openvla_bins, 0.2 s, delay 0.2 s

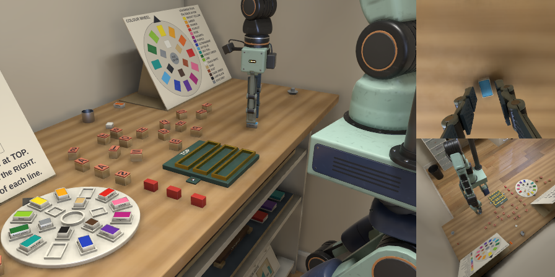R 122 -70 1139, -1 91 40, 28 -39 88, 33. Base. Camera 435, 0 -92 -40

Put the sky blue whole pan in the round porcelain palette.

128 128 129 128 128 128 61 128 128 128
